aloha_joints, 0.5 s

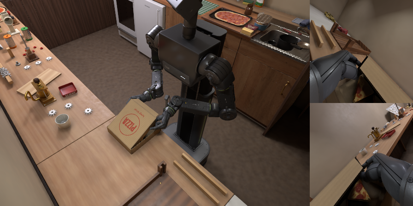R joints -22 22 -44 129 -77 -59 159, 375 -91 87, 87 47 -16, 47 -88 1, 0, tips 12 45 100, 13 58 106, 5 38 52, -8 36 47, -18 35 43. L joints -22 17 -47 127 -81 -63 158, 371 75 89, 89 -41 -17, -42 -91 -1, 0, tips 11 -44 100, 13 -58 107, 5 -38 52, -8 -36 47, -18 -35 43. Torso joints 758. Base. Camera 803 592 970, -46 -51 -73, -74 67 -1
[-0.376, 0.297, -0.819, 2.220, -1.414, -1.099, 2.761, 0.00, 0.011, -0.044, 0.100, 0.013, -0.058, 0.107, 0.005, -0.038, 0.052, -0.008, -0.036, 0.047, -0.018, -0.035, 0.043, -0.389, 0.378, -0.764, 2.254, -1.345, -1.026, 2.783, 0.00, 0.012, 0.045, 0.100, 0.013, 0.058, 0.106, 0.005, 0.038, 0.052, -0.008, 0.036, 0.047, -0.018, 0.035, 0.043, 0.758, 0.000, 0.000, 0.000]

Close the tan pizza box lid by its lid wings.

[-0.384, 0.362, -0.793, 2.250, -1.350, -1.052, 2.766, 0.00, 0.012, -0.047, 0.099, 0.013, -0.052, 0.106, 0.005, -0.038, 0.052, -0.008, -0.036, 0.047, -0.018, -0.035, 0.043, -0.395, 0.439, -0.741, 2.270, -1.291, -0.980, 2.797, 0.00, 0.012, 0.048, 0.098, 0.013, 0.054, 0.104, 0.005, 0.037, 0.053, -0.008, 0.036, 0.046, -0.018, 0.034, 0.044, 0.758, 0.000, 0.000, 0.000]
